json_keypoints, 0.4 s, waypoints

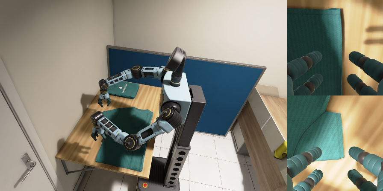R 594 -235 183, 0 0 -100, 93 37 0, 35, tips 18 -26 131, 19 26 131, -19 26 131, -19 -26 131. L 536 138 182, 0 0 -100, 99 -11 0, 36, tips 19 26 131, 19 -26 131, -19 -26 131, -19 26 131. Base. Camera 233 927 1259, 1 -78 -62, -99 -8 8
{"right": {"points": [594.5, -235.2, 302.5, 568.2, -245.6, 182.6, 619.8, -225.2, 182.4], "thumb": [18.3, -25.6, 131.0], "index": [18.6, 26.1, 131.0], "middle": [-18.6, 26.2, 130.9], "ring": [-18.6, -26.2, 130.9]}, "left": {"points": [536.5, 137.9, 301.9, 563.8, 134.9, 181.8, 508.4, 141.1, 182.0], "thumb": [18.6, 26.0, 131.0], "index": [18.6, -25.9, 130.9], "middle": [-18.6, -26.0, 131.2], "ring": [-18.6, 26.0, 131.1]}, "base": [0.0, 0.0, 0.000]}

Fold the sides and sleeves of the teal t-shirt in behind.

{"right": {"points": [594.4, -235.1, 201.5, 568.2, -245.5, 81.6, 619.6, -225.1, 81.3], "thumb": [18.2, -25.9, 131.1], "index": [18.6, 26.3, 131.0], "middle": [-18.6, 26.4, 130.9], "ring": [-18.6, -26.4, 130.9]}, "left": {"points": [536.8, 137.6, 200.8, 564.1, 134.6, 80.7, 508.6, 140.8, 80.9], "thumb": [18.6, 25.5, 131.0], "index": [18.6, -26.1, 130.9], "middle": [-18.6, -26.2, 131.2], "ring": [-18.6, 26.2, 131.1]}, "base": [-0.1, -0.1, 0.000]}
